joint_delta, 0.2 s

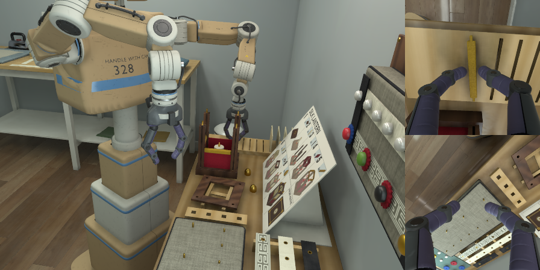R joints 120 13 -131 72 -67 38 73, 480 -236 252, -1 0 -100, 29 96 0, 36, tips 0 -26 146, 0 26 146. L joints 93 46 -125 110 -63 -8 8, 311 347 40, -6 6 -100, 81 59 -1, 16, tips 0 16 146, 0 -16 147. Torso joints 597. Base. Camera 1013 -745 668, -57 70 -43, 77 64 3

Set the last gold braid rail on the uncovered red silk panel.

R500500500500500500500501t500499500i500500500 L494498499495506495497492t500496500i500506499 B500500500
